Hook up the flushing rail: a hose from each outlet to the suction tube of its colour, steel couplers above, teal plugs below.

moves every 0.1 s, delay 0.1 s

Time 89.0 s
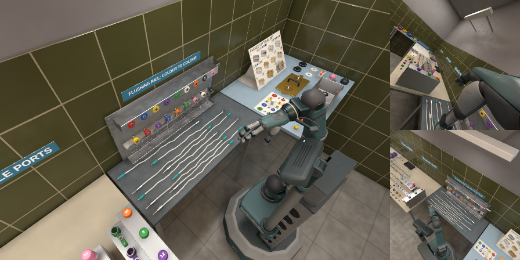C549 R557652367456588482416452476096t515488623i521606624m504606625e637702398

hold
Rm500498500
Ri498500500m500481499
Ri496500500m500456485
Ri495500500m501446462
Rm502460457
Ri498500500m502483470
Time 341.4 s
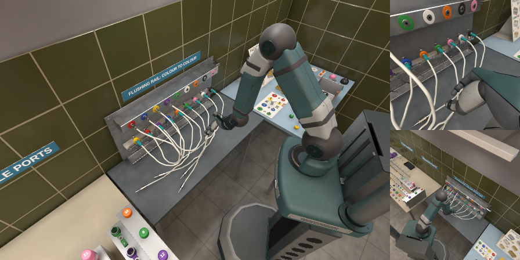C549 R519711422434573483512533594007t515532624i515562626m506544575e562575396

R498528461512486505500
R495527461511485505500
R491525462511485505500
R488524462510484505500
R485522463510484505500
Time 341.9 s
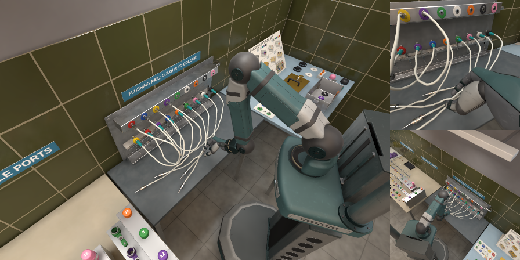C549 R517725403433572480484512598007t515532624i515562626m506544575e543598398

R483521464510484506500
R479519466510485506500
R476517468510485506500
R472514472510485507500
R469511478511487506500
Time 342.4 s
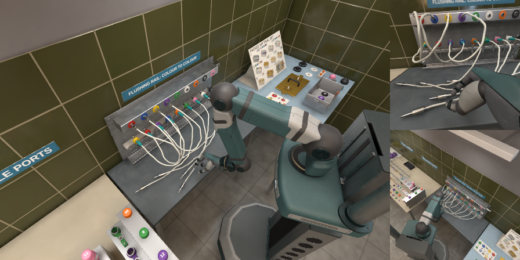C549 R507735385433569474456492590007t515532624i515562626m506544575e528619387

R467507489509490505500
R466503499506494503500
R466501505503497501500
R465500507
R465499508
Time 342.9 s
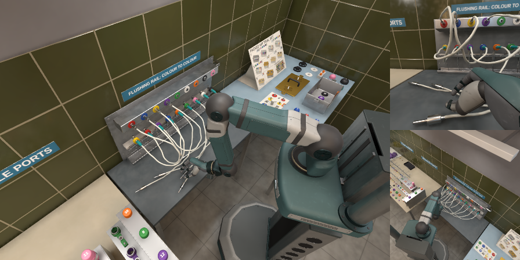C549 R489738382432569474446478581007t515531624i515562626m506544575e525624380

R465499509500500499500
R468500509498500494500
R472500508496500488500
R478500507495500484500
R482500506495500483500
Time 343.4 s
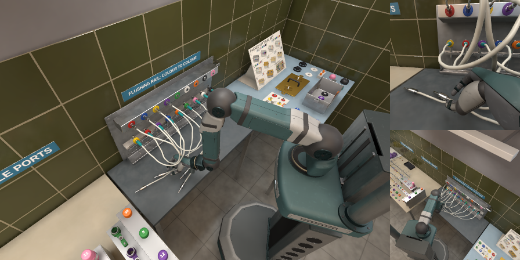C549 R472738386441575470444488582007t515531624i515562626m506544575e525618379

R487500504496500485500
R491499503497500489500
R496499502498500494500
hold
hold
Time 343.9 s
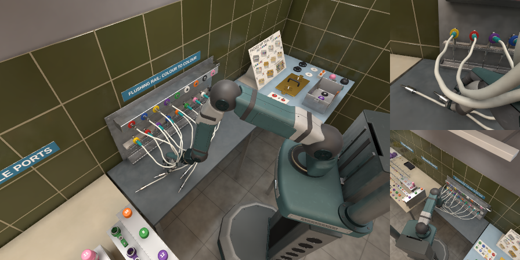C549 R468739387456583465443504582007t515531624i515562626m506544575e527610378

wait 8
R500500499
hold
hold
hold
R494504497500499500500
R489508496
R490511497500499500500
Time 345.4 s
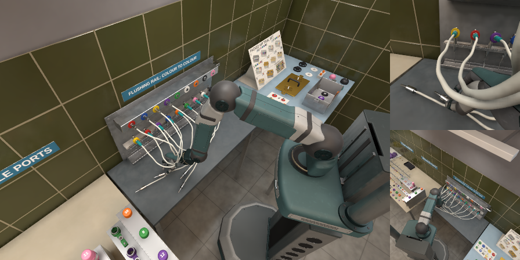C549 R466740386456583465442504581007t515531624i515562626m506544575e527611378

R496511498
R500507499
R500503500
R498501504500501500500
R496500509
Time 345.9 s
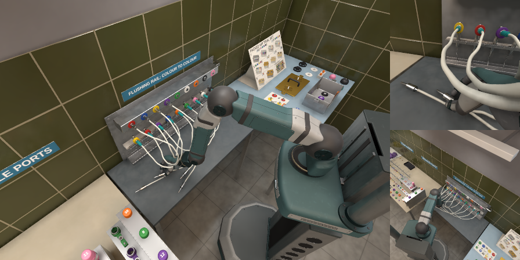C549 R464744386456583465442504581007t515531624i515562626m506544575e526615377

R496499511500502500500
R497499511
R502500509500502500500
R508501506500502500500
R508503502
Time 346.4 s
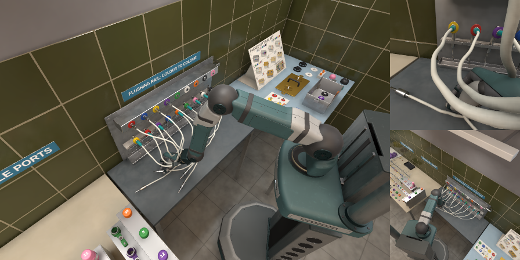C549 R464744391455583466444504583007t515531624i515562626m506544575e526616380

R503505499
R501507498
R501506499
hold
hold
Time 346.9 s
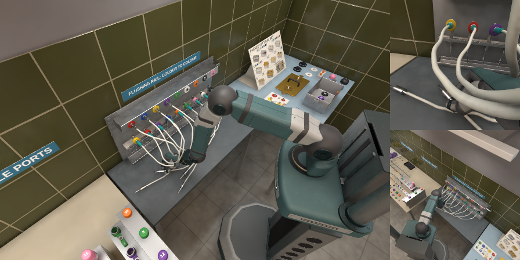C549 R465745391454582467445503583006t515531624i516562625m506544575e526617380

hold
R503504499
R505504500
Ri499502500
R503504500t499500500
hold
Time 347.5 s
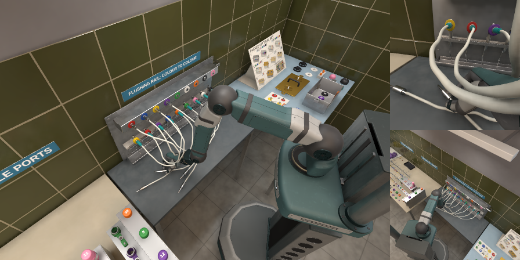C549 R466745392454582467445502583006t516531624i516561625m506544575e526617381

R502504499
Rt498505500i499498501
R502503499t499505500i500498501
R502503499t499503500i500496500
R501503499t500505498i500494498m500500499
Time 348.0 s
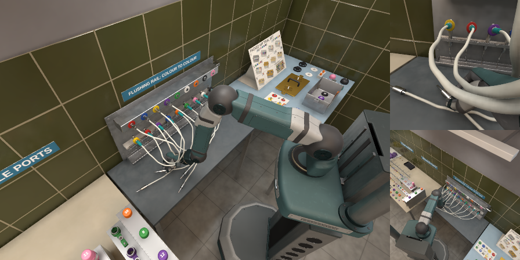C549 R466745392454582467445502583004t515533625i516560626m506544575e526617381

Rt501514496i502486496m500500497
Rt502521492i504480492
R501503498t502522492i504479491m500500497
R500502498m500500497
R500501499m500500497
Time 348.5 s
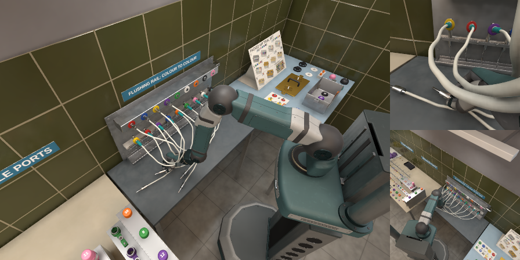C549 R467745392454583467445503583000t516536624i521558626m506544571e526617381

R500498499m500500497
R500493499m500500497
R499485499t502517494i497484493m500500497
R499479499t503511497i496490496m500500497
R500480500t503509498i497492497m500500497
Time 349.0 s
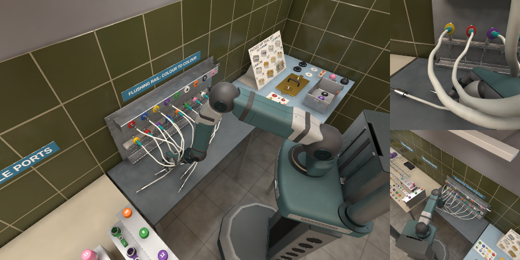C549 R466741391455583467445503583000t512536624i518557625m506544566e527614380

R500483500
R500490499t503508498i501493498m500501498
hold
Rt503510497i501491497
Rt503513496i502488496
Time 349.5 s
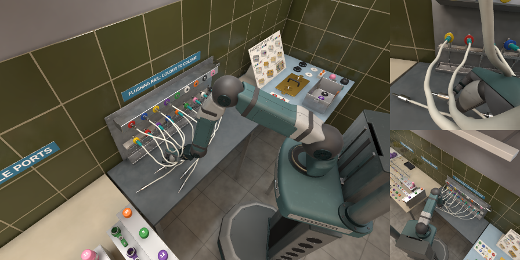C549 R467735392455583467445503583000t513538624i517555625m506545563e529607380

Rt503515495i502486495
Rt504517494i503484494
R502500499500500502500t504521492i503481492
R506500498502500506500
R511501496504500511500
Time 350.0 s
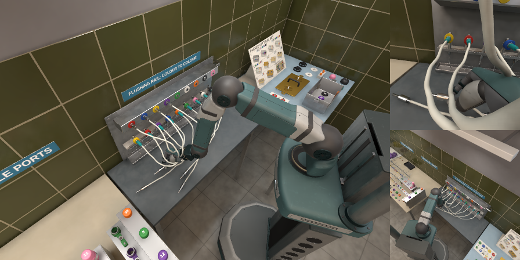C549 R467735391453582467445502584000t515538624i519553625m506545563e529608380

R514501495505500515500t502515495i499488495
R519502493505500516500t501510497i498493497m500500502
R525502492505500516500t502507498i499495498m500499504
R530501491504500512500
R533501490m500499504
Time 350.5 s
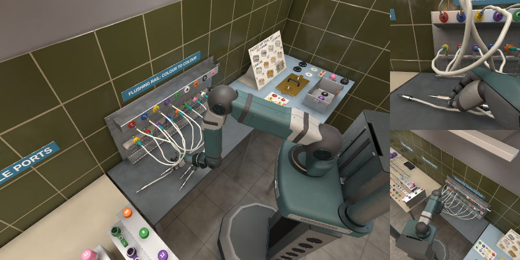C549 R477736389433570474448480583000t512538624i516554625m507544566e526617381

R534500490500500502500
R534500490
R533501490499501500500
R532501491
R529501495498502499500m500500501
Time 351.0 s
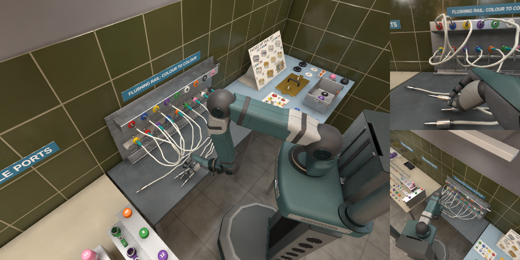C549 R494735384431568476449478583000t513538624i517554625m506543569e526622382

R524500502494505499500
R523500511490509498500m500501499
R527500519489512498500
R530498525489514498500m500500498
R530496527489516498500
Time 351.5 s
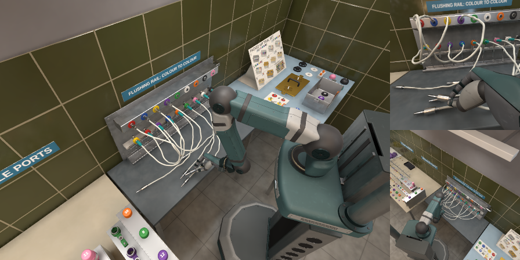C549 R508735389429567477462492592000t513538624i517554625m506544568e528623388

R529494528490516498500m500500499
R527491529491516498500
R524489530491516499500
R521487530490516499500
R518484531490516499500
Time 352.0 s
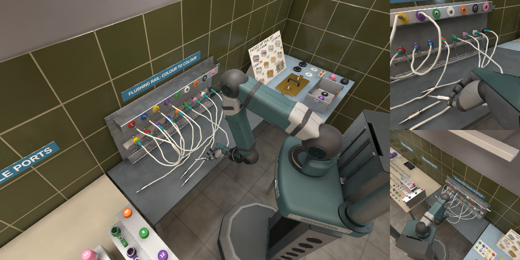C549 R522731404425565486490510599000t513538624i517554625m507544567e537616402

R515480531490516500500
R511477532489515500500
R506474532488515499500
R501469533488514499500
R495465533487513499500
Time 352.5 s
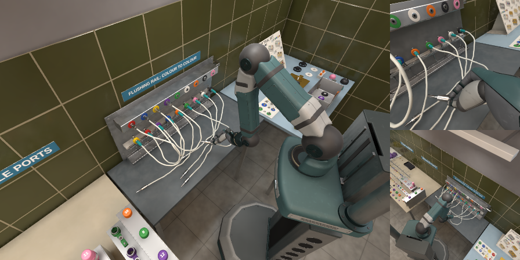C549 R527719420423563494518530594000t513538624i517554625m507544567e552595407

R489461532487512499500m500500501
R483459529486511499500
R478458526486510499500
R474458524487509498500m500500501
R470459521487508497500
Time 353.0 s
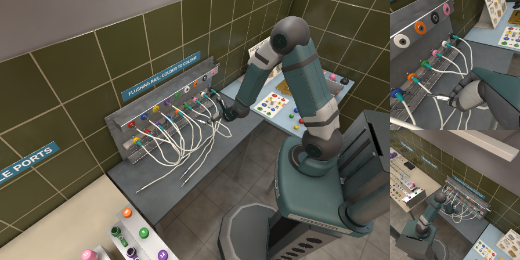C549 R518698436423563495537551578000t514540624i517552625m507544568e568570394

R467461518487507497500t501506498m500500501
R465464515487508496500t501507498i500495498
R465468513486508495500t501502501i500499501m500500506
R471476510488507495500
R480488509492505496500t501503499i500498499
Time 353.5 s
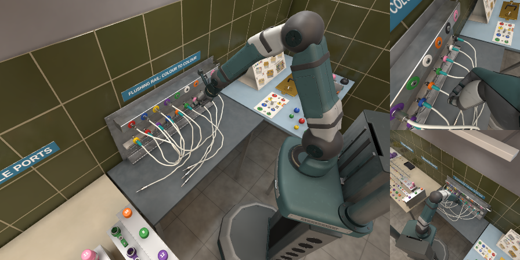C549 R501679444426567491551564557000t514541624i516553626m507544572e572564386

R489496506496503498500t502513495i502488495m500500499
R495500503498501499500t501507498i501494498m500500497
R499500500t501505499i501496499m500500497
Rt501504499m500500497
R500500500500500500500i501496499m500500497
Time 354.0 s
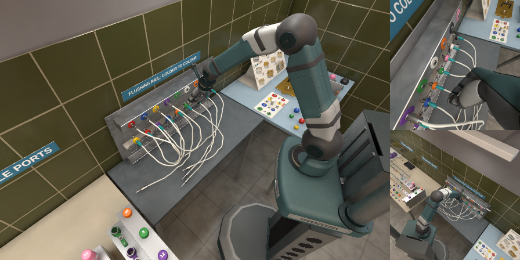C549 R497677446428569490555566551000t514542625i517552626m507544571e569566388

Rm500500497
Ri500496499
Rt501503499i500497499
Rt500497500i499505501
Rt500480503i498523503m500500502
Rt499468503i498537502m500500504
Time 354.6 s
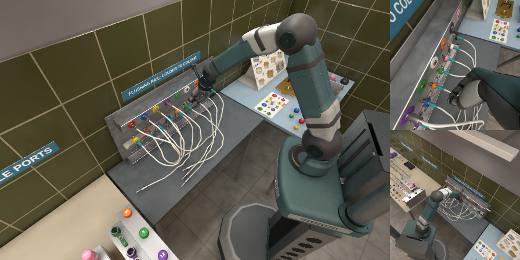C549 R497677446428569490555566551000t514539625i516556626m507544568e569566388

Rt501459500i498545496m500500502
Rt502469497i501531495m500500502
Rt501477495m500500503
hold
hold
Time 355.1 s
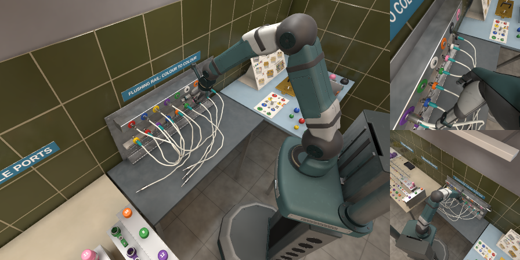C549 R497677446428569490555566551068t515492624i515605624m507544573e569566388

hold
hold
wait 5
R508509497502496500500t500513502i499494502
R517519493505491500500t500517500i499489502
R525528488508487500500t500516496i500488501
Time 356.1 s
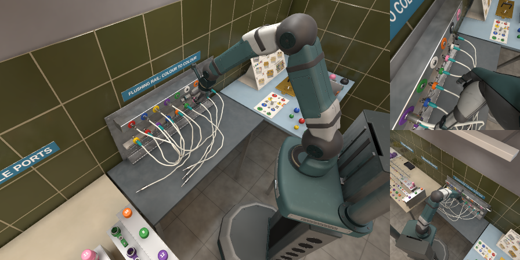C549 R498678446428569489554565553069t515491623i515604624m507544574e569566388

R528533485510485499500t500512490i500489497
R527536483510484498500t501512484i500491491
R525537483510483498500t501510487i501487482
R522537482510483498500t501513492i501489485
R520536481510484498500t501510497i501490492
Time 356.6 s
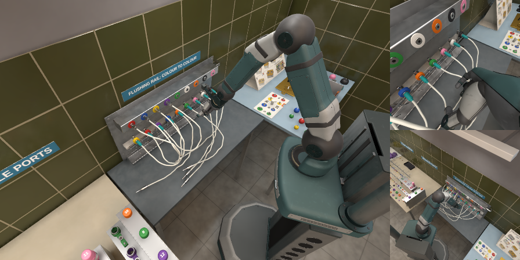C549 R511696438434573482537553576033t516515609i515582616m507544574e569568391

R517535480510484498500t501511499i501490498
R514534480510483497500i502488500
R510533479510483497500i501495500
R507532479510484497500t500503500i500495500
R505531479510484497500t500495500i500499500
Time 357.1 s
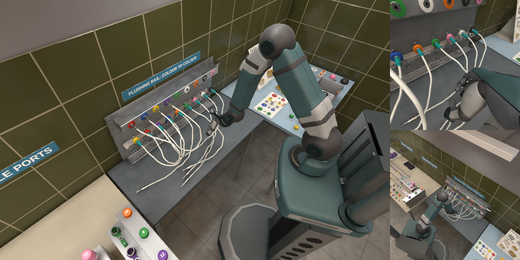C549 R520715427444580477513536592011t517529606i518566608m507544574e561578399

R502529478509483497500t500498499i501494498m500500499
R498526478509483497500t500501500i500498500m500500501
R496524479509483497500
R492522479509483498500t500501500i500500501
R489520479509483498500t501504498i501495498m500500498
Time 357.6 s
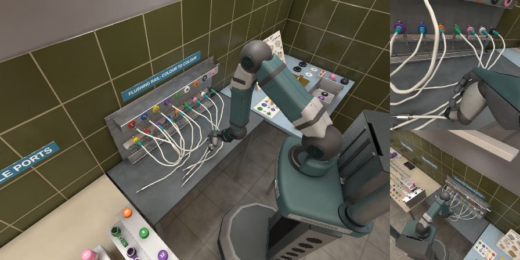C549 R521730416456586476485519597009t517529606i518562607m507544574e550592402

R486518479508483498500t500502500i500501500m499500500
R482515480508483498500
R477511480508482498500i499503501m500500501
R474508481507483498500
R474504484506486499500
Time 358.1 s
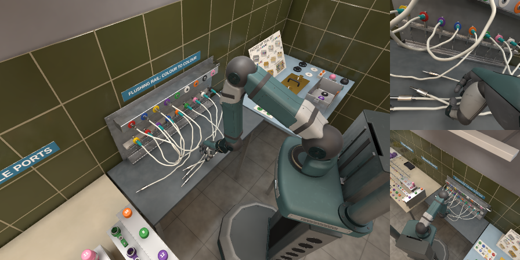C549 R514739406467592478455505589007t517532606i518563608m506544574e540603398

R478500488504490499500
R487499493502495500500
hold
R499500499500500500500
hold
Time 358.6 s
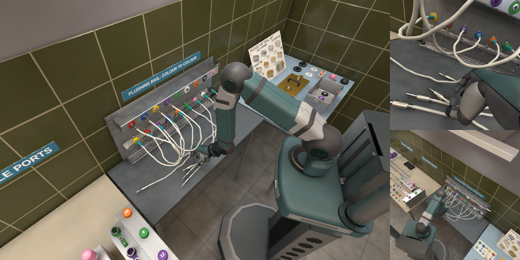C549 R505740401471593479442501581007t517532606i518563608m506544574e536604392

hold
R500499500
R499500500
R495503497500499500500
R489507493500497500500
R487510491500496500500
R487512492500497500500
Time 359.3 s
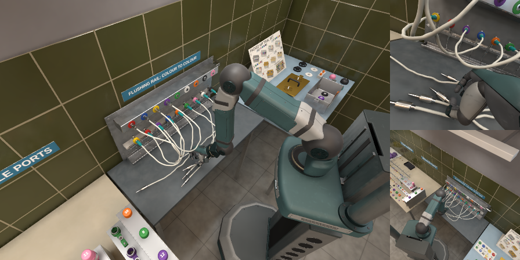C549 R503741399472593478440501580007t517532606i518563608m506544574e535605391

R492513494500498500500
R497512497
R499507500
hold
R498500505500501500500
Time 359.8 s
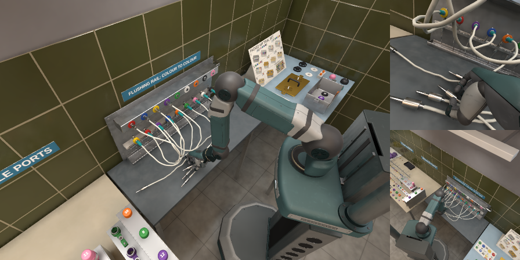C549 R499747397473594477437501578007t517532606i518563608m506544574e532611389

R496500509500502500500
R494500511
R495500511500502500500
R502501509500502500500
R509502507500502500500
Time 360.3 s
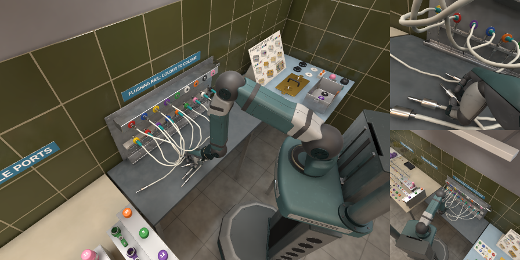C549 R497747401472593478439501580007t517532606i518563608m506544574e533611391

R508504504
R504506500
R502507499
R501506499
R501504500t500499500
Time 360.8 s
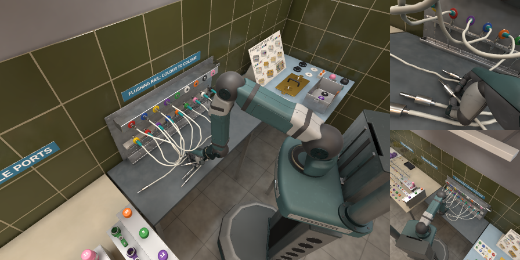C549 R500749402472594478441501581007t517532606i518563608m506544574e533613393

hold
R500502500
hold
R500502500500500501500t500503501i501495500
hold
